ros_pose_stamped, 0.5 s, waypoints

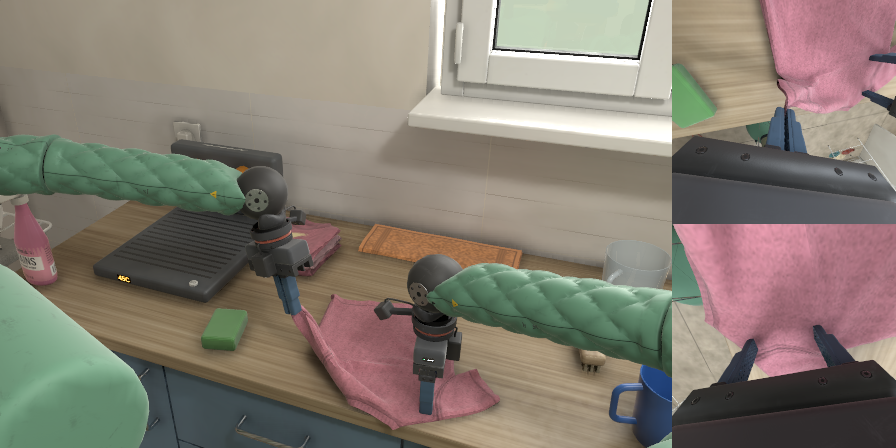R 657 -178 14, 0 0 -100, 98 18 0, 79. L 652 71 115, -7 -25 -97, -25 -93 26, 3. Camera -114 -372 744, 80 37 -47, 41 -91 -2
right_pose: {position: {x: 0.6572, y: -0.1784, z: 0.0144}, orientation: {x: -0.642, y: -0.767, z: -0.001, w: 0.000}}
right_gripper: {position: 0.0786}
left_pose: {position: {x: 0.6519, y: 0.0707, z: 0.1147}, orientation: {x: 0.983, y: -0.130, z: -0.016, w: 0.129}}
left_gripper: {position: 0.0027}

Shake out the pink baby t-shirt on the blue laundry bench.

right_pose: {position: {x: 0.6572, y: -0.1786, z: 0.0124}, orientation: {x: -0.642, y: -0.766, z: -0.001, w: 0.000}}
right_gripper: {position: 0.0777}
left_pose: {position: {x: 0.6371, y: 0.0914, z: 0.0797}, orientation: {x: 0.982, y: -0.134, z: -0.017, w: 0.131}}
left_gripper: {position: 0.0045}
